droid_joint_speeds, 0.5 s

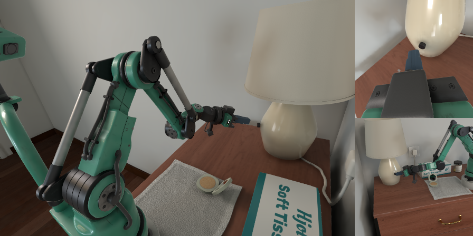R joints -4 43 150 -60 50 70, 461 -86 109, 69 -62 -38, -67 -75 0, 0. Camera -71 -238 406, 69 57 -45, 58 -81 -13

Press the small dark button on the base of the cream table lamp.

[0.07, 0.17, 0.08, 0.03, -0.06, -0.05, 1.00]
